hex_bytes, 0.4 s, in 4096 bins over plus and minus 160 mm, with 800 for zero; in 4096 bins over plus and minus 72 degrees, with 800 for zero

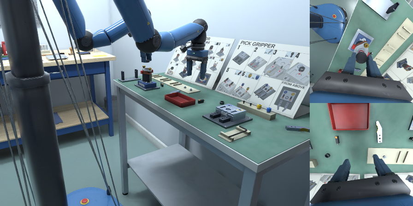R 205 272 1115, 0 100 0, -69 0 72, 70. L -43 223 1250, 6 100 2, 62 -5 78, 33. Base. Camera 380, 0 36 93, 100 -1 0

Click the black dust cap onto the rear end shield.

8008008008008008004298067FD92B8458287FFBD8800800800
